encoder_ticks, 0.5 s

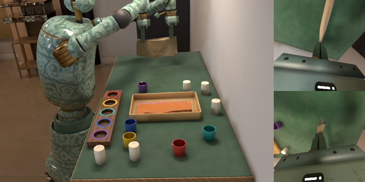R joints 133 -15 -93 64 -100 115 31, 463 143 1003, -1 -2 -100, -18 98 -1, 2. L joints 116 23 -75 66 146 -142 -71, 629 173 1004, 0 0 -100, -17 99 0, 2. Torso joints 180. Base. Camera 587 -1499 1467, -10 89 -44, 99 7 -8
3557,1879,993,2777,905,3351,2396,2,3365,2311,1192,2798,3711,428,1244,2,180,0,0,2048

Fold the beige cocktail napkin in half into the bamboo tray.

3556,1882,994,2781,905,3350,2398,2,3366,2309,1191,2798,3712,428,1246,2,180,9,-109,2018
